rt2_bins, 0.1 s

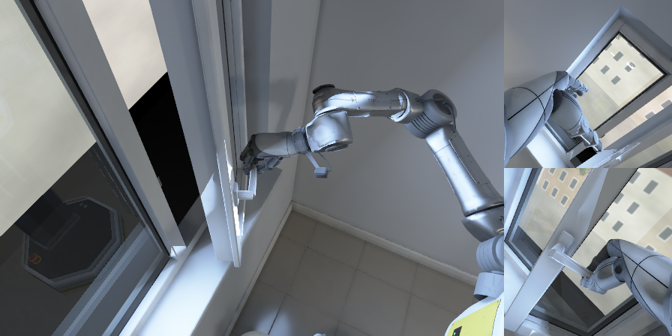R 710 -165 1404, 39 16 -91, 84 34 42, 0, tips 18 44 134, 19 55 134, 7 47 78, -11 44 70. L 475 234 1687, 72 -67 -17, -69 -73 -6, 104, tips 9 10 133, 25 -112 135, 6 -113 135, -11 -113 131. Camera 465 283 2108, 28 -52 -80, -89 -45 -2

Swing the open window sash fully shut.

0 137 133 128 128 127 121 255 129 129 127 128 127 127 128 128 127 128 128 127 128 129 128 128 128 128 0 128 128 128 128 128 128 128 128 128 128 128 128
